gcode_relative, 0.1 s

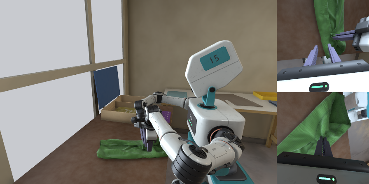R 405 -28 43, -18 25 -95, -74 60 30, 4. L 379 87 121, 5 -37 -93, 11 -92 37, 41. Base. Camera 356 815 631, 11 -96 -27, -99 -12 0

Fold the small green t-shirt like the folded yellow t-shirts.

T1 G91 G1 X-0.1 Y1.5 Z-4.1 A-2.2 B-1.3 C0.5 S0.0
